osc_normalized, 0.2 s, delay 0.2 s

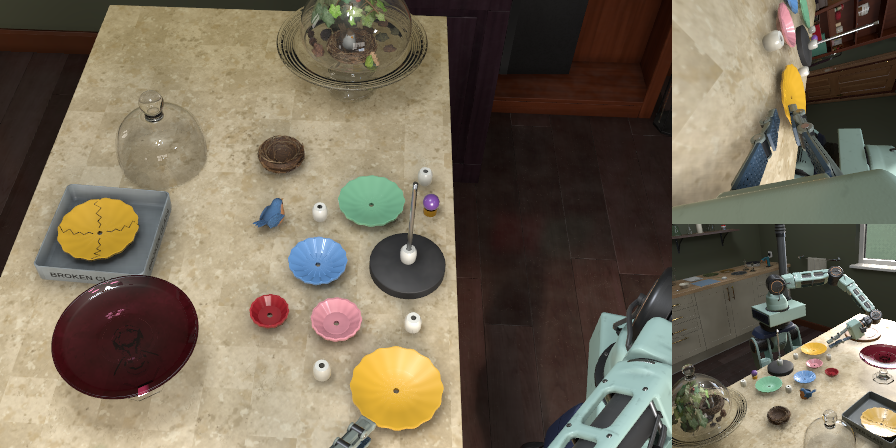R 402 97 30, -32 -87 -39, -13 -36 92, 20. Base. Camera 304 623 1143, 16 -62 -77, -97 -24 0

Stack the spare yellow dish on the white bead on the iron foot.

[-0.024, -0.078, 0.001, 0.000, 0.000, 0.000, 0.72, 0.000, 0.000, 0.000]
